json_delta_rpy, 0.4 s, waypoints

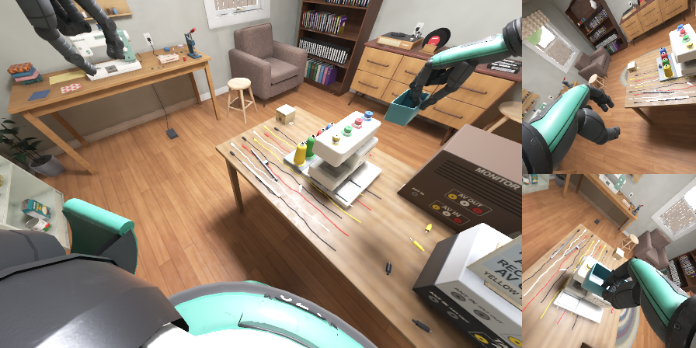R 588 -190 429, 1 0 -100, 53 85 1, 0, tips 15 40 124, 24 52 125, 5 53 125, -10 43 56, -22 42 51. L 319 399 547, 13 0 -99, -99 0 -13, 40, tips 15 -19 125, 24 -74 126, 6 -74 125, -10 -40 66, -21 -40 59. Base. Head 20 48. Camera 94 28 645, 59 23 -77, 34 -94 -1

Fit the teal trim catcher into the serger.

{"right": {"position": {"x": 5.6, "y": 2.1, "z": -98.0}, "rotation": {"roll": 0.1, "pitch": -0.5, "yaw": -0.1}, "thumb": {"thumb_x": 3.5, "thumb_y": 21.5, "thumb_z": -9.7}, "index": {"index_x": -2.7, "index_y": -11.1, "index_z": -4.4}, "middle": {"middle_x": 0.3, "middle_y": -8.9, "middle_z": -5.0}, "ring": {"ring_x": -0.3, "ring_y": -0.6, "ring_z": 0.1}, "little": {"little_x": 0.6, "little_y": -0.4, "little_z": 0.9}}, "left": {"position": {"x": -1.4, "y": -0.9, "z": 1.1}, "grip": 0.42, "thumb": {"thumb_x": 0.5, "thumb_y": 0.0, "thumb_z": 0.1}, "index": {"index_x": 0.1, "index_y": -0.8, "index_z": -0.1}, "middle": {"middle_x": 0.0, "middle_y": -0.1, "middle_z": 0.0}, "ring": {"ring_x": -0.1, "ring_y": 0.1, "ring_z": -0.1}, "little": {"little_x": 0.3, "little_y": 0.0, "little_z": 0.1}}, "base": {"forward": -0.1, "left": 0.1, "turn_left": 0.0}, "head": {"pan": -0.3, "tilt": -0.1}}
